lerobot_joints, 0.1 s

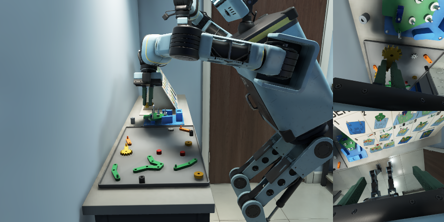R joints 158 40 -88 108 -54 105 -107, 398 -170 1145, 0 0 -100, 0 -100 0, 110. L joints 134 18 -104 88 93 -102 -28, 544 144 928, 3 40 -91, -100 8 1, 12. Torso joints 357. Base. Camera 406 1185 1181, 6 -96 -27, -100 -5 -3
{"right_j1.pos": 157.9, "right_j2.pos": 39.8, "right_j3.pos": -87.6, "right_j4.pos": 107.5, "right_j5.pos": -53.7, "right_j6.pos": 105.2, "right_j7.pos": -106.7, "right_grip.pos": 100, "left_j1.pos": 134.5, "left_j2.pos": 18.3, "left_j3.pos": -104.3, "left_j4.pos": 87.6, "left_j5.pos": 92.8, "left_j6.pos": -102.2, "left_j7.pos": -28.4, "left_grip.pos": 11, "t1.pos": 357.3, "forward.pos": 0.0, "left.pos": 0.0, "turn_left.pos": 0.0}

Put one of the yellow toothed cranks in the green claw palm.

{"right_j1.pos": 158.1, "right_j2.pos": 39.8, "right_j3.pos": -87.6, "right_j4.pos": 107.4, "right_j5.pos": -53.6, "right_j6.pos": 105.3, "right_j7.pos": -106.7, "right_grip.pos": 100, "left_j1.pos": 136.8, "left_j2.pos": 14.2, "left_j3.pos": -107.7, "left_j4.pos": 84.0, "left_j5.pos": 103.2, "left_j6.pos": -102.1, "left_j7.pos": -10.7, "left_grip.pos": 0, "t1.pos": 356.3, "forward.pos": 0.0, "left.pos": -0.1, "turn_left.pos": 0.0}
